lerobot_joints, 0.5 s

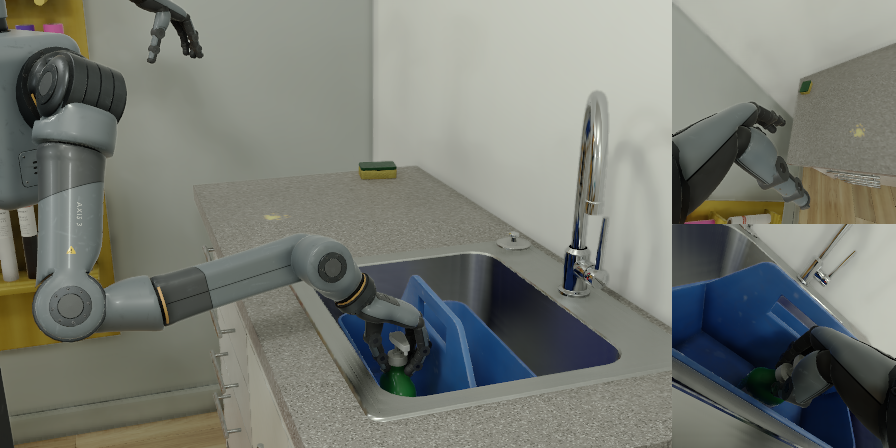R joints -26 14 27 115 15 -57 13, 344 -563 123, 6 -5 -100, 81 -58 8, 18, tips 17 28 124, 25 62 125, 6 62 124, -13 56 121. L joints 102 84 -74 109 -92 76 -130, 528 156 530, 0 0 -100, -100 0 0, 96, tips 17 13 122, 29 -106 123, 6 -107 125, -18 -107 121. Torso joints 738. Camera -530 -1178 716, 72 61 -32, 64 -77 -1
{"right_j1.pos": -25.9, "right_j2.pos": 13.6, "right_j3.pos": 26.7, "right_j4.pos": 114.8, "right_j5.pos": 15.1, "right_j6.pos": -56.6, "right_j7.pos": 13.2, "right_grip.pos": 18, "right_thumb_x.pos": 17.2, "right_thumb_y.pos": 28.2, "right_thumb_z.pos": 123.7, "right_index_x.pos": 24.9, "right_index_y.pos": 62.2, "right_index_z.pos": 125.4, "right_middle_x.pos": 5.6, "right_middle_y.pos": 62.5, "right_middle_z.pos": 124.5, "right_ring_x.pos": -13.3, "right_ring_y.pos": 55.6, "right_ring_z.pos": 121.2, "left_j1.pos": 102.2, "left_j2.pos": 84.0, "left_j3.pos": -74.3, "left_j4.pos": 109.2, "left_j5.pos": -91.7, "left_j6.pos": 76.5, "left_j7.pos": -129.7, "left_grip.pos": 100, "left_thumb_x.pos": 16.9, "left_thumb_y.pos": 12.6, "left_thumb_z.pos": 122.0, "left_index_x.pos": 29.1, "left_index_y.pos": -106.0, "left_index_z.pos": 123.5, "left_middle_x.pos": 5.6, "left_middle_y.pos": -106.9, "left_middle_z.pos": 124.6, "left_ring_x.pos": -18.0, "left_ring_y.pos": -107.0, "left_ring_z.pos": 121.0, "t1.pos": 738.0}

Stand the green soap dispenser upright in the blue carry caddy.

{"right_j1.pos": -26.0, "right_j2.pos": 13.4, "right_j3.pos": 26.6, "right_j4.pos": 114.7, "right_j5.pos": 14.8, "right_j6.pos": -56.2, "right_j7.pos": 13.1, "right_grip.pos": 22, "right_thumb_x.pos": 17.0, "right_thumb_y.pos": 26.9, "right_thumb_z.pos": 123.8, "right_index_x.pos": 24.9, "right_index_y.pos": 64.5, "right_index_z.pos": 125.7, "right_middle_x.pos": 5.6, "right_middle_y.pos": 64.6, "right_middle_z.pos": 124.9, "right_ring_x.pos": -13.3, "right_ring_y.pos": 58.1, "right_ring_z.pos": 121.2, "left_j1.pos": 102.2, "left_j2.pos": 84.0, "left_j3.pos": -74.3, "left_j4.pos": 109.1, "left_j5.pos": -91.7, "left_j6.pos": 76.5, "left_j7.pos": -129.7, "left_grip.pos": 100, "left_thumb_x.pos": 16.9, "left_thumb_y.pos": 12.6, "left_thumb_z.pos": 122.0, "left_index_x.pos": 29.1, "left_index_y.pos": -106.0, "left_index_z.pos": 123.5, "left_middle_x.pos": 5.6, "left_middle_y.pos": -106.9, "left_middle_z.pos": 124.6, "left_ring_x.pos": -18.0, "left_ring_y.pos": -107.0, "left_ring_z.pos": 121.0, "t1.pos": 737.8}
